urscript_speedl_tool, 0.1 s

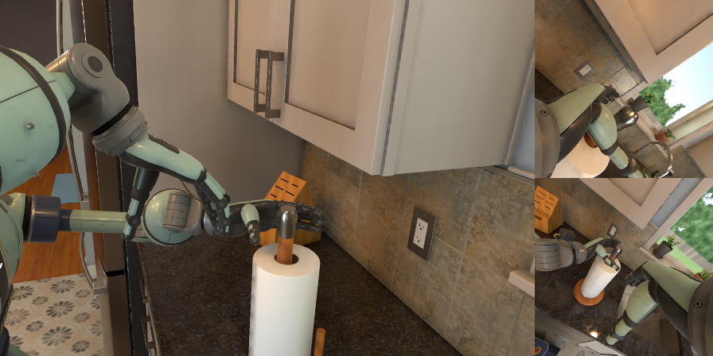R -112 248 499, 0 100 0, 93 0 37, 96, tips 15 -12 123, 21 106 124, 4 106 125, -13 107 122. L 59 305 624, 66 0 -75, -75 0 -66, 96, tips 15 30 112, 21 -123 113, 4 -124 114, -12 -124 111. Camera 669, 2 33 94, 100 -5 0

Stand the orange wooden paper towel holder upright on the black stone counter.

speedl(in_tool([0.000, 0.000, 0.000, 0.00, 0.00, 0.00]), a=5) # right
rq_move(0) # right
set_thumb([0.000, 0.000, 0.000]) # right
set_index([0.000, 0.000, 0.000]) # right
set_middle([0.000, 0.000, 0.000]) # right
set_ring([0.000, 0.000, 0.000]) # right
speedl(in_tool([-0.004, 0.011, 0.106, 0.00, 0.00, 0.00]), a=5) # left
rq_move(0) # left
set_thumb([0.000, 0.000, 0.000]) # left
set_index([0.000, 0.000, 0.000]) # left
set_middle([0.000, 0.000, 0.000]) # left
set_ring([0.000, 0.000, 0.000]) # left
